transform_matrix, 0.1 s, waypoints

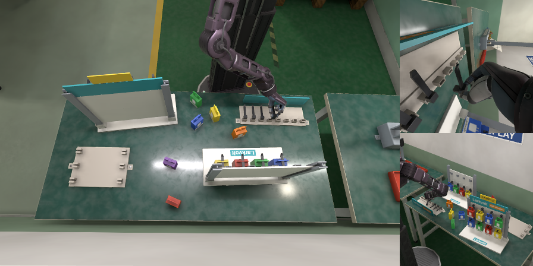R 432 3 87, 67 -14 -73, 21 98 0, 3, tips 12 28 104, 13 51 105, 5 37 56, -8 34 51, -18 33 46. Base. Camera 746 -446 920, -33 11 -94, 20 98 4
matrix: -0.716 0.212 0.665 0.432 0.155 0.977 -0.144 0.003 -0.681 0.000 -0.733 0.087; gripper: 0.003; thumb: 0.012 0.028 0.104; index: 0.013 0.051 0.105; middle: 0.005 0.037 0.056; ring: -0.008 0.034 0.051; little: -0.018 0.033 0.046
base: 0.000 0.000 0.000

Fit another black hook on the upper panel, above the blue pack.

matrix: -0.715 0.214 0.665 0.476 0.149 0.977 -0.154 -0.009 -0.683 -0.011 -0.731 0.126; gripper: 0.000; thumb: 0.016 0.051 0.094; index: 0.017 0.028 0.094; middle: 0.005 0.037 0.054; ring: -0.008 0.034 0.049; little: -0.018 0.033 0.044
base: 0.000 0.000 0.001
